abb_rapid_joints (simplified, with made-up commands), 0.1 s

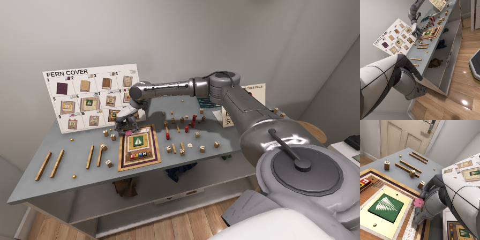R joints 69 50 -71 90 106 -50 -23, 675 -121 16, -15 7 -99, 36 93 1, 16, tips 16 28 122, 18 72 124, 7 48 74, -11 45 65. L joints 88 106 -92 120 127 -47 -43, 500 421 153, 0 0 -100, -50 87 0, 11, tips 15 -31 134, 17 -69 136, 7 -47 80, -11 -44 71. Torso joints 653. Base. Head -35 41. Camera 124 -47 539, 61 -43 -66, -57 -82 0
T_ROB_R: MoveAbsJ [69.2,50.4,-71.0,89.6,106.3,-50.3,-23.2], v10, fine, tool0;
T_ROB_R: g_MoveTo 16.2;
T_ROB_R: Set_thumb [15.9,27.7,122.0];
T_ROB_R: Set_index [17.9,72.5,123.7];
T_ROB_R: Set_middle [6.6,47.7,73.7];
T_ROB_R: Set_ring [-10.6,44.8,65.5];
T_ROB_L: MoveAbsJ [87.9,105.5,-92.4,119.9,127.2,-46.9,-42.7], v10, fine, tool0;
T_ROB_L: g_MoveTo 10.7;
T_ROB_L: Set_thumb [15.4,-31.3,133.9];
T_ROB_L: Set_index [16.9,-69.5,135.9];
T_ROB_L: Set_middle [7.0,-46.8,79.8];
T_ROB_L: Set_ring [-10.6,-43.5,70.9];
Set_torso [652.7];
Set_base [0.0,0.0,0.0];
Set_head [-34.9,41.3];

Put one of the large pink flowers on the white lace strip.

T_ROB_R: g_MoveTo 14.1;
T_ROB_R: Set_thumb [15.9,28.7,122.0];
T_ROB_R: Set_index [17.9,71.5,123.6];
T_ROB_R: Set_middle [6.6,47.7,73.8];
T_ROB_R: Set_ring [-10.6,44.8,65.6];
T_ROB_L: g_MoveTo 10.9;
T_ROB_L: Set_thumb [14.9,-31.2,133.9];
T_ROB_L: Set_index [16.8,-69.3,135.8];
T_ROB_L: Set_middle [6.2,-46.8,79.7];
T_ROB_L: Set_ring [-10.6,-43.4,70.7];
Set_head [-34.8,41.3];
